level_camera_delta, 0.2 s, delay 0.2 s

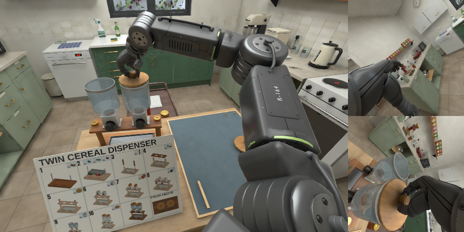R -154 250 561, 11 90 43, -96 0 27, 20, tips 13 22 104, 19 54 106, 5 55 105, -9 36 47, -18 35 43. L -597 201 63, -41 86 30, 69 50 -51, 81, tips 13 26 94, 17 -104 94, 3 -105 96, -10 -105 93, -25 -101 75. Base. Head -44 39. Camera 652, 0 63 78, 100 0 0

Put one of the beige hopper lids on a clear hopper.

R500507500500500500485t501517495i499491497m500491497r500499500l500500500 L500500500i500500500m500500500r500500500l500501500 B500500500
